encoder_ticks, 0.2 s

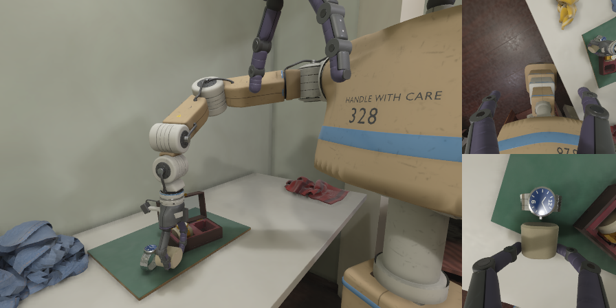R joints 86 34 -119 79 -58 1 -91, 422 -328 57, 1 -1 -100, -67 -74 0, 51, tips 0 -34 146, 0 34 146. L joints 154 -13 -126 77 -48 71 -82, 346 16 466, 0 0 -100, 0 -100 0, 126, tips 0 75 146, 0 -74 147. Torso joints 588. Base. Camera 532 256 428, -42 -89 -18, -90 43 0
3027,2435,692,2948,1385,2062,1010,51,0,-34,146,0,34,146,3798,1897,614,2923,1506,2853,1113,126,0,75,146,0,-74,147,588,0,0,2048

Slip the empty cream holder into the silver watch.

3001,2424,686,2909,1408,2064,992,36,0,-16,142,0,8,139,3798,1897,615,2923,1506,2853,1113,126,0,75,146,0,-74,147,588,0,0,2048
